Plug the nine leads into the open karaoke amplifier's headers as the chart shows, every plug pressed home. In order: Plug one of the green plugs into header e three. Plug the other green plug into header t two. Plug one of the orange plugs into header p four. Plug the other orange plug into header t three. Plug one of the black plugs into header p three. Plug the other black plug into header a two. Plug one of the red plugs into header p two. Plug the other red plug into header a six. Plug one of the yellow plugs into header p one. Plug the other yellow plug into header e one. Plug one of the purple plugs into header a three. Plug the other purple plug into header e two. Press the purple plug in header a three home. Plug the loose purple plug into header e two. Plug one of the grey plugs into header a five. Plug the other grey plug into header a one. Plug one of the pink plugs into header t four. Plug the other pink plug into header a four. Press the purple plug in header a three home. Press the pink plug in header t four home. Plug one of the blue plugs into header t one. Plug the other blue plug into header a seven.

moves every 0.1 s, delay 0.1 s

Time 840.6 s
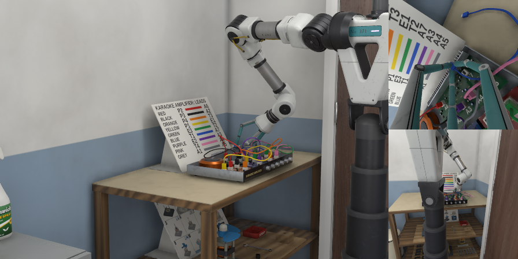C509 R551618865435563543553578465010t500489699i511501699m489502699e551493829

R502509499507500511500t500494501i503507501m497507501
R502509499506500509500t500495501i504508501m496508501
R501507499504500507500t500496500i504508501m496508501
R501504498i502502500m498502500
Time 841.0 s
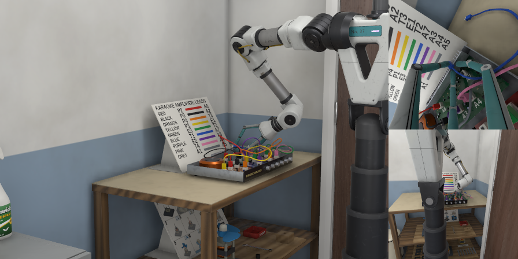C509 R552619865429552547543586472022t500481700i514508700m485508700e556504833

hold
Rt500503500m501499500
hold
Rt500505499
Rt500505499i499499500
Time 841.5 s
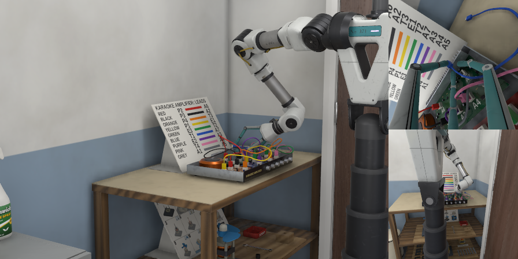C509 R552620865427549548541587473025t500479700i516509700m485509700e558507834

Rt500506499
Rt500506499
Rt500507499
R501501499501500501500
R501501499502500503500t500507498
R502502498503500505500t500508498
R502503498503500506500
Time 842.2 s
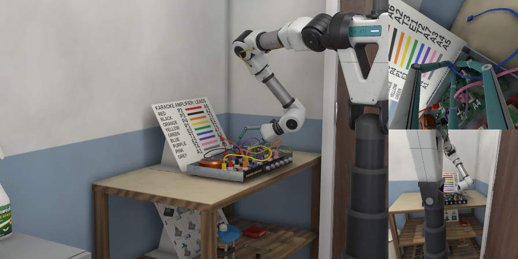C509 R552620865426547549539588474023t500481700i515508699m485509700e559508834

R503503497504500506500
R503503497503500505500t500508498i501501500
R503502497503500504500
hold
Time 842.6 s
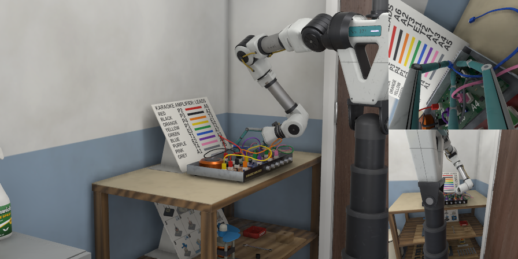C509 R552620865424540551533592478023t500481700i515508699m485509700e561513836

Rt500508497
Rt500509497i500502500
hold
hold
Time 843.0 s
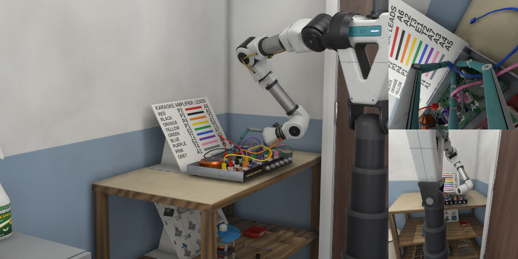C509 R552620865423538551532593479022t500482699i515508699m485509700e562515836

hold
R502502499
hold
R502502498500500501500t500508498
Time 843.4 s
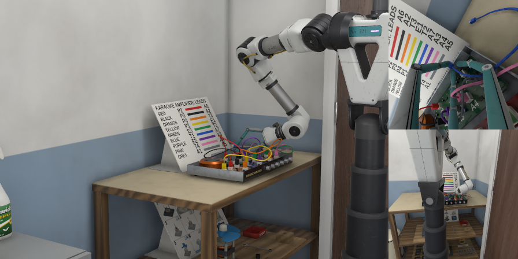C509 R552620865423538551532593479022t500482699i515508699m485509700e562515836

R503501498
hold
hold
R501501499
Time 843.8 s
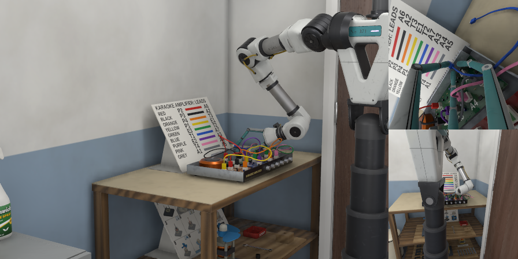C509 R552620865422537551531593480022t500483699i515509699m485509700e563516836

R500502500
R499502501
Rt500507499
R499501500
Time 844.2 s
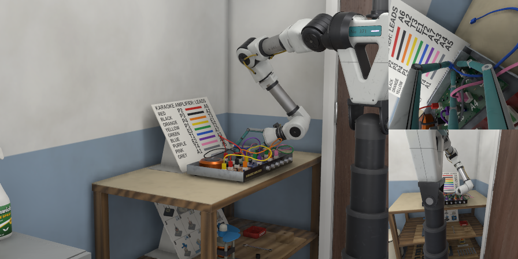C509 R552620865422537551531593480022t500483699i515509699m485509700e563516836

hold
Rt500507498
hold
hold
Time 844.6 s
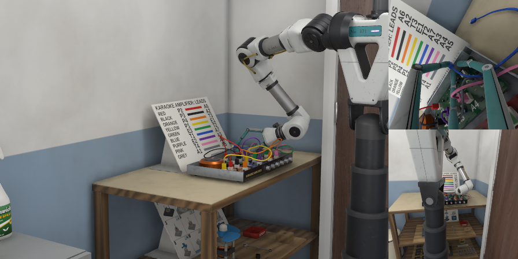C509 R552619865422537551531593480022t500483700i515509699m485509700e563515836

hold
hold
hold
Rt500506498
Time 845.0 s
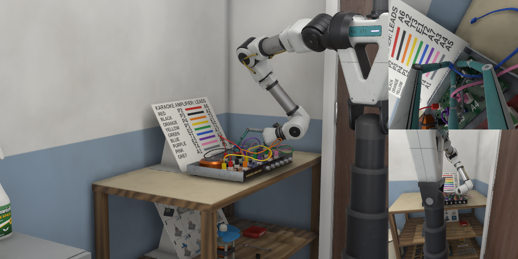C509 R552619865422537551531593480022t500483700i515509699m485509700e563515836

hold
Ri499501500m501499500
Rt500502500i496498500m504497500
Rt500501500
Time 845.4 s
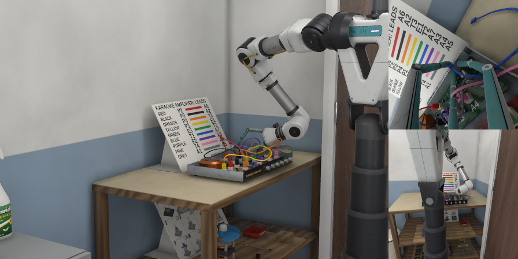C509 R552620865422537551531593480021t500483700i515509699m486508700e563515836

Rt500501500i496497500m505498500
Ri496498500m505498500
Ri495498500m505498500
Ri495498500m504497500
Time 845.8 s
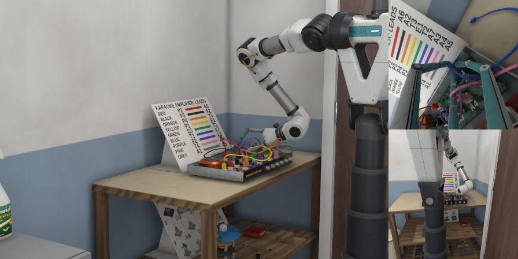C509 R552620865423537551531593480014t500481700i511505700m492505700e563515836

Ri495498500m504497500
Rt500502499i495498500m504497500
Ri495498500m505497500
Ri494497499m505497499
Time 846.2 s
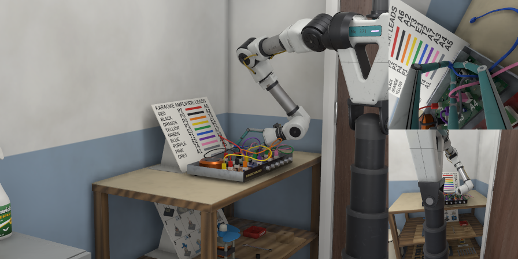C509 R552620865422537551531593480009t500480700i507503700m495503700e563516836

Rt500502499i494497499m506496499
Ri493497499
Rt500501500
Rt500503499i495498498m505497498
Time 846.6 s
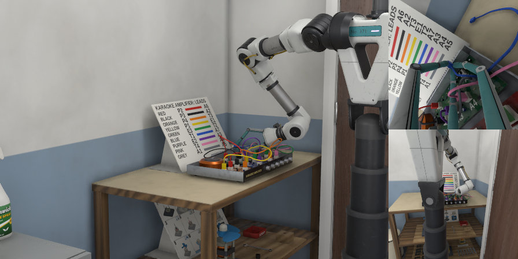C509 R553620865423537551531593479008t500480700i506502701m496502701e563516836

Rt500507498i489495495m511494495
Rt500508498
hold
hold
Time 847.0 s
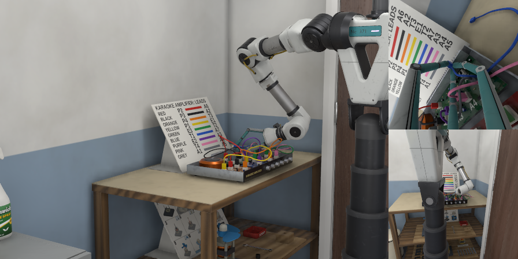C509 R552620865423537551531593479006t500481699i505501700m497501700e563516836

hold
hold
hold
R499499500t500508498i488495495m512494495
